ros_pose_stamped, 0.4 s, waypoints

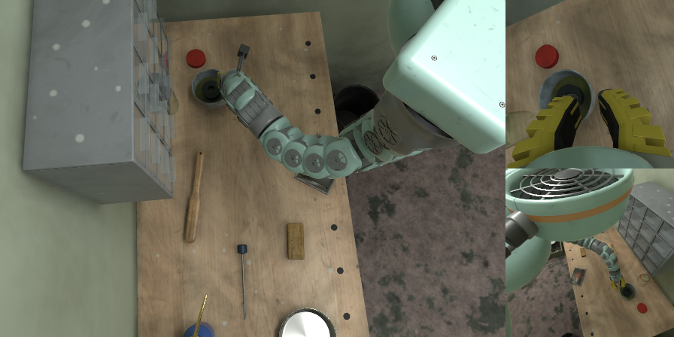R 206 -413 1020, -37 -45 -81, -62 77 -14, 22. Camera 565 -49 1980, -20 -16 -97, -64 77 1
pose: {position: {x: 0.2060, y: -0.4134, z: 1.0197}, orientation: {x: 0.294, y: -0.906, z: 0.163, w: 0.257}}
gripper: {position: 0.0217}

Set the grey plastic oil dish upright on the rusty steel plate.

pose: {position: {x: 0.1982, y: -0.4381, z: 0.9621}, orientation: {x: 0.310, y: -0.891, z: 0.197, w: 0.267}}
gripper: {position: 0.0201}
